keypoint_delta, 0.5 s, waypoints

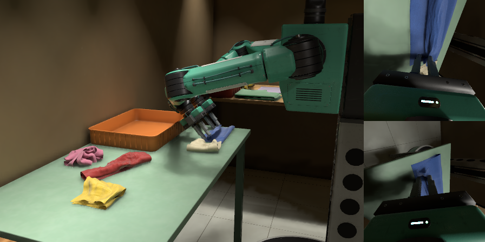R 161 466 1676, 60 77 -24, 70 -64 -30, 18. L 103 465 1504, 59 77 -24, 71 -64 -30, 18. Base. Camera 489, 0 26 97, 100 1 0

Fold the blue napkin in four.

R493476503483509505487514504 L491476502487516507483511509 B500500500
